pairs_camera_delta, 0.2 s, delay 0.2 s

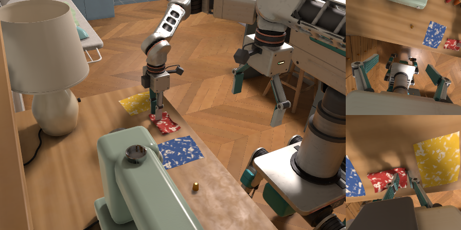R -63 -10 1201, -3 81 59, -49 -52 70, 30. L 205 -18 801, -3 81 59, -44 -54 72, 144. Camera 1483, 3 -81 -59

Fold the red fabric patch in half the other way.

R: position x=+0 y=+2 z=+2 rotation rx=+0.1 ry=+0.0 rz=+0.0 grip=-30 | L: position x=+0 y=+0 z=+0
